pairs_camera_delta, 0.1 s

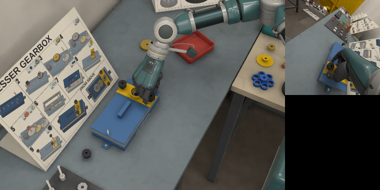R 26 2 1216, 0 61 80, -53 68 -51, 24, tips 15 20 124, 15 73 125, 7 44 73, -10 41 65, -22 40 58. Base. Camera 1043, 0 -61 -79

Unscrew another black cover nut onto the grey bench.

position x=+0 y=+0 z=+0 rotation rx=-0.1 ry=+12.8 rz=+17.5 grip=-1 thumb thumb_x=+0 thumb_y=+0 thumb_z=+0 index index_x=+0 index_y=+0 index_z=+0 middle middle_x=+0 middle_y=+0 middle_z=+0 ring ring_x=+0 ring_y=+0 ring_z=+0 little little_x=+0 little_y=+0 little_z=+0 | base forward=+0 left=+0 turn_left=+0.0
